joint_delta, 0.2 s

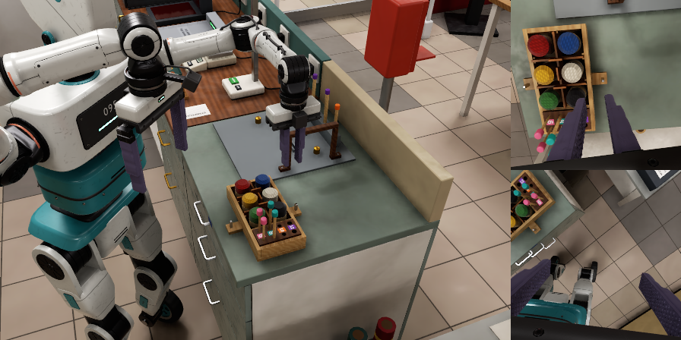R joints 152 25 -123 82 -37 100 -135, 410 -158 422, 0 0 -100, 0 -100 0, 128. L joints 103 40 -92 85 99 -94 6, 525 223 199, 3 -3 -100, 63 77 0, 27. Torso joints 400. Base. Camera 905 -733 1024, -35 68 -64, 89 45 -1

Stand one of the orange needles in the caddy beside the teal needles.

R500500500500500501500500 L498566506501488491456500 B500500500
